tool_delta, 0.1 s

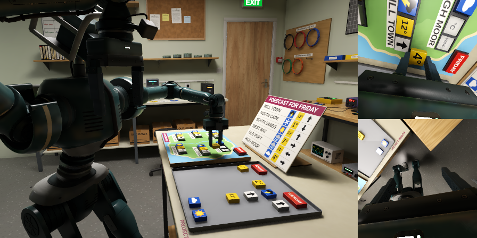R -117 67 455, 0 100 0, -40 0 -92, 110. L 168 358 1047, 0 100 -1, 98 1 19, 35. Base. Camera 433, 0 22 98, 100 2 0

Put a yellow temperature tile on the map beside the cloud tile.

R500500500 L546539501499500502492 B500500500
